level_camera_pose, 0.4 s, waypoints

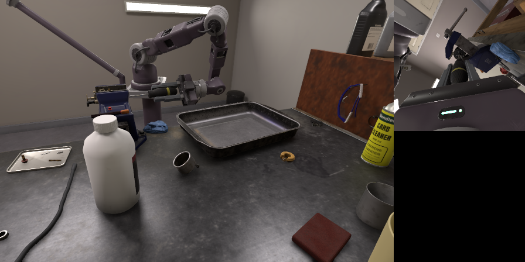R -140 248 768, -91 1 -41, 28 74 -61, 35. Camera 1256, 2 46 89, 100 -3 0
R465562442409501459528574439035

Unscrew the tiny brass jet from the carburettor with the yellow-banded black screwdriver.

R465562442408500461527574438025
